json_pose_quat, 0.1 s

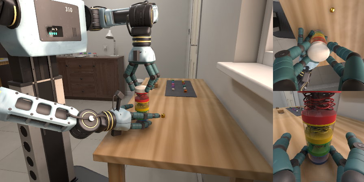R 460 17 818, 30 93 -19, 95 -31 0, 112, tips 19 -66 131, 19 66 131, -19 30 137, -19 -30 137. L 462 18 925, 0 0 -100, 100 8 0, 35, tips 18 26 131, 19 -25 131, -19 -26 131, -19 26 131. Base. Camera 736 -501 1077, -48 84 -27, 87 49 -2
{"right": {"position": [0.460, 0.017, 0.818], "rotation": [0.374, -0.624, -0.454, -0.515], "gripper": 0.112, "thumb": [0.019, -0.066, 0.131], "index": [0.019, 0.066, 0.131], "middle": [-0.019, 0.030, 0.137], "ring": [-0.019, -0.030, 0.137]}, "left": {"position": [0.462, 0.018, 0.925], "rotation": [0.001, 0.679, 0.734, -0.002], "gripper": 0.035, "thumb": [0.018, 0.026, 0.131], "index": [0.019, -0.025, 0.131], "middle": [-0.019, -0.026, 0.131], "ring": [-0.019, 0.026, 0.131]}, "base": [0.000, 0.000, 0.000]}

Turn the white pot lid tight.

{"right": {"rotation": [0.373, -0.624, -0.454, -0.515], "middle": [-0.019, 0.017, 0.135], "ring": [-0.019, -0.015, 0.135]}, "left": {"gripper": 0.015, "thumb": [0.018, 0.006, 0.124], "index": [0.019, 0.005, 0.118], "middle": [-0.019, 0.005, 0.119], "ring": [-0.019, -0.006, 0.118]}}
